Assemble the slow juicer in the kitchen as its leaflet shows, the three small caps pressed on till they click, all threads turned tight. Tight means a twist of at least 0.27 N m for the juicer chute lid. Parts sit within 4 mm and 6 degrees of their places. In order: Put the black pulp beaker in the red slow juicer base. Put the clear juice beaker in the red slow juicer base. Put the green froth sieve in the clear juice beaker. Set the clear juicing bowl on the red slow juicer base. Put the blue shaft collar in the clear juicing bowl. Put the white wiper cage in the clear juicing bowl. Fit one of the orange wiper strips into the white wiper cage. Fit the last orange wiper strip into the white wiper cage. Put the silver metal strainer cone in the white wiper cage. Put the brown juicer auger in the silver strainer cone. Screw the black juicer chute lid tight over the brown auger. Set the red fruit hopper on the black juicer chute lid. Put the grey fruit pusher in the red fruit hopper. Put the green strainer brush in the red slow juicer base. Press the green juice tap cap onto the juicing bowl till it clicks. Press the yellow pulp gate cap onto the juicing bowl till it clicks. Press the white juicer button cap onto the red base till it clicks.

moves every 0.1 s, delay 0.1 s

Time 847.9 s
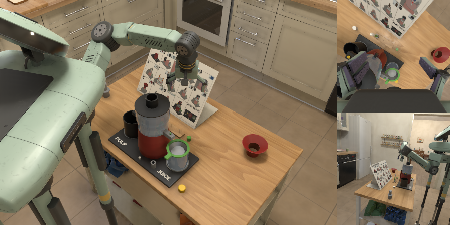C544 R516701494502598521599500487120e437658524

R511513505503481500500
R509514504503481500500
R506515503503481500500
R503517502503482500500
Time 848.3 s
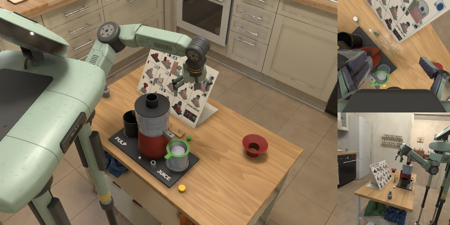C544 R521705496497597525599501511120e443657521

R501519501503482500500
R500521500503481501500
R500521500503482501500
R500521500502482501500
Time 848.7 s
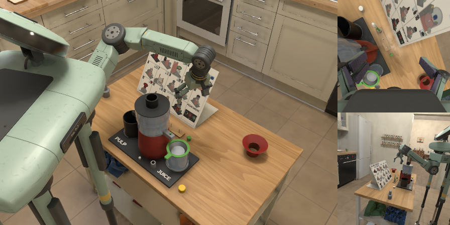C544 R522713497489596527593500537120e448658519

R499519500502483501500
R499518499502484501500
R500514499502487501500
R500510499501491501500
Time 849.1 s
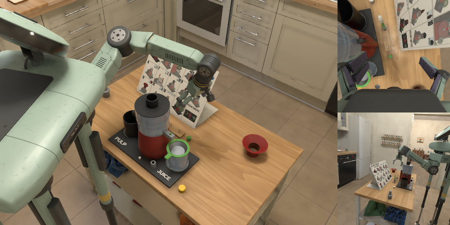C544 R521722497480594526579500562120e452661518

R500504500
R500501501500499500500
hold
R500500500
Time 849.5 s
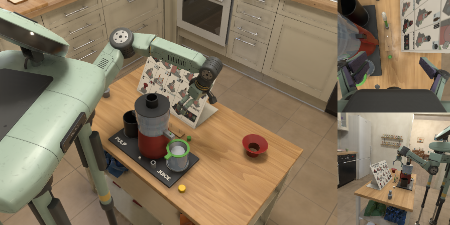C544 R522725496477594525573500568120e454662518

hold
B497497501
B493491502
B488484503
B483477504
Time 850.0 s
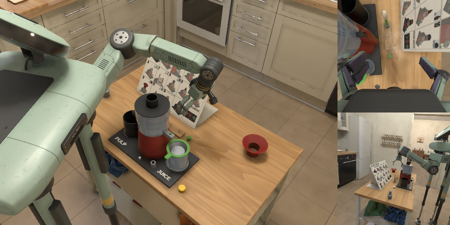C544 R523725495477594525573500568120e454662516

B477471506
B474466507
B471462507
B469460508
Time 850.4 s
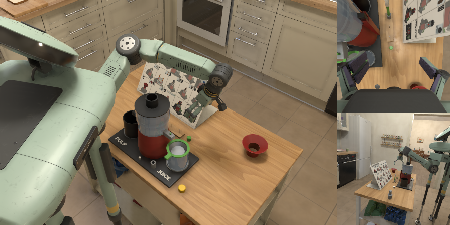C544 R529725486476594525572500569120e461662506

B467458508
B468458508
B468457508
B469459508
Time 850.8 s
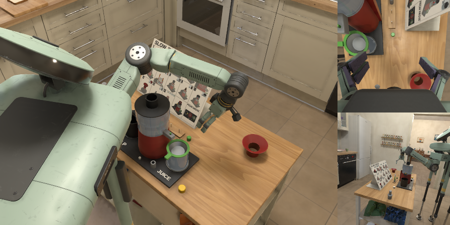C544 R542724470476594524570500571120e471662490

B471462508
B474466507
B478471506
B482477504
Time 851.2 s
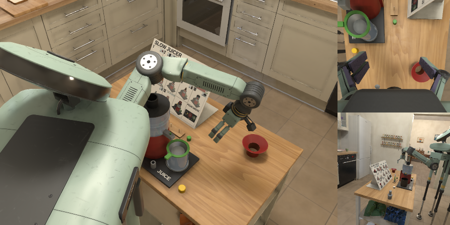C544 R552725458475594524569500573120e481662476

B486483503
B492490502
hold
hold
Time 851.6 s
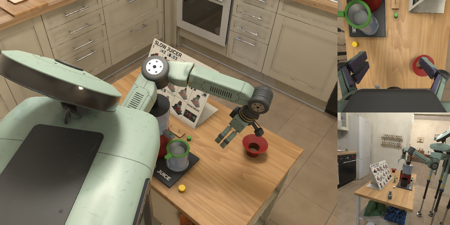C544 R556724452475594524568500573120e487662469

hold
hold
hold
R506504503
